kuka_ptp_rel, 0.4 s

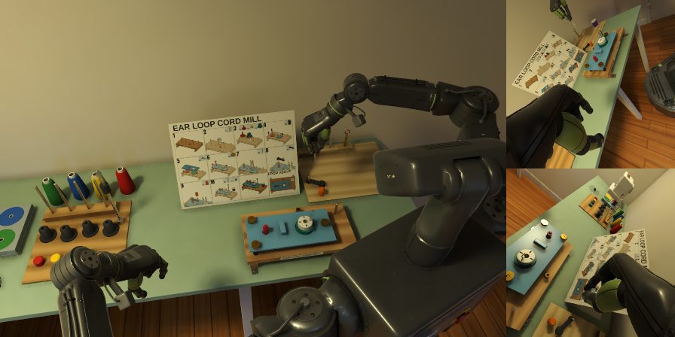R joints 106 47 -97 98 111 -60 -20, 493 -131 1018, 1 -5 -100, 38 92 -4, 0, tips 15 39 124, 17 52 125, 6 45 63, -10 42 56, -22 42 51. L joints 77 99 -69 102 127 -80 -62, 332 432 996, -1 -1 -100, -40 92 0, 25, tips 15 -19 125, 15 -74 125, 7 -44 74, -10 -40 66, -21 -39 60. Torso joints 379. Base. Camera -144 405 1770, 63 -32 -71, -48 -88 -3

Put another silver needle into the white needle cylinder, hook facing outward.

R: PTP_REL {A1 -5.69, A2 -11.52, A3 6.39, A4 -13.43, A5 15.58, A6 -23.28, A7 -42.31}
R: SET_thumb({thumb_x 1.3, thumb_y 1.1, thumb_z -0.8})
L: PTP_REL {A1 0.01, A2 0.05, A3 -0.01, A4 0.08, A5 0.00, A6 0.04, A7 0.01}
L: GRIP(24.7)
